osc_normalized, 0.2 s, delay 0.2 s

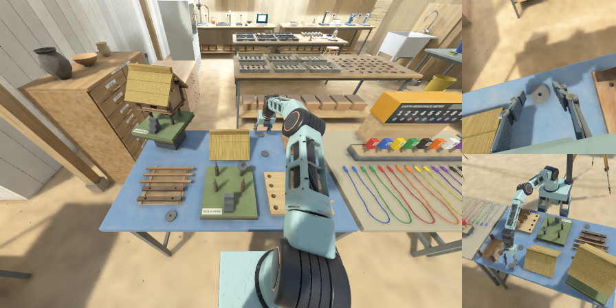R 813 -68 13, 36 -1 -93, 0 -100 1, 69. Base. Head 0 47. Camera 0 135 652, 69 0 -73, 0 -100 0

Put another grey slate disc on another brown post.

[0.000, -0.001, -0.005, 0.000, 0.000, 0.000, 0.01, 0.000, 0.000, 0.000, 0.000, 0.000]
